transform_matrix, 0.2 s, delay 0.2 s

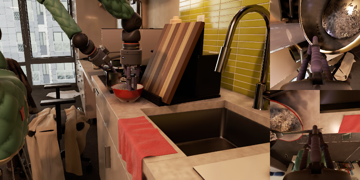R 584 -91 1002, 0 3 -100, 47 -88 -3, 20. L 588 285 1006, 70 22 -68, -34 -74 -58, 14. Camera 353 -933 1205, 27 93 -24, 96 -28 0
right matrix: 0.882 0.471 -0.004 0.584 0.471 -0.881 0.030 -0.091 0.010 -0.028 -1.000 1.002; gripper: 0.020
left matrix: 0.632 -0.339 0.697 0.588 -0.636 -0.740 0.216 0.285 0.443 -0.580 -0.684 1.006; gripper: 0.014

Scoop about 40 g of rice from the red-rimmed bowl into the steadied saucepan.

right matrix: 0.882 0.471 -0.005 0.578 0.470 -0.880 0.070 -0.089 0.029 -0.064 -0.998 1.017; gripper: 0.000
left matrix: 0.636 -0.335 0.695 0.589 -0.639 -0.734 0.231 0.286 0.433 -0.591 -0.681 1.005; gripper: 0.007
